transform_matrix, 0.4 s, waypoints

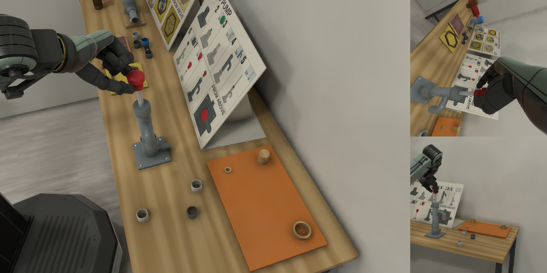R 482 97 261, 61 6 -79, -7 100 2, 6, tips 16 43 145, 20 83 149, 8 54 76, -13 51 67. Base. Camera 668 -426 745, -2 63 -78, 100 4 0
matrix: -0.791 -0.067 0.609 0.482 -0.040 0.998 0.058 0.097 -0.611 0.021 -0.791 0.261; gripper: 0.006; thumb: 0.016 0.043 0.145; index: 0.020 0.083 0.149; middle: 0.008 0.054 0.076; ring: -0.013 0.051 0.067
base: 0.000 0.000 0.000

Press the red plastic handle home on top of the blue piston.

matrix: -0.811 -0.072 0.580 0.485 -0.053 0.997 0.049 0.097 -0.582 0.008 -0.813 0.328; gripper: 0.041; thumb: 0.019 0.016 0.148; index: 0.019 0.099 0.150; middle: 0.008 0.053 0.086; ring: -0.013 0.048 0.077
